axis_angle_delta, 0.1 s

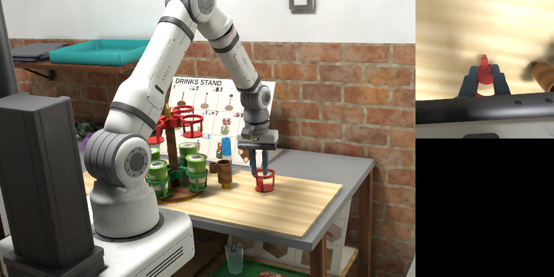R 569 -61 91, 0 0 -100, -24 97 0, 23. Camera -749 -794 714, 78 54 -32, 54 -84 -8

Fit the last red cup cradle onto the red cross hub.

position: 0.0 0.0 -0.6; rotation: -0.01 -0.02 1.00 0.2
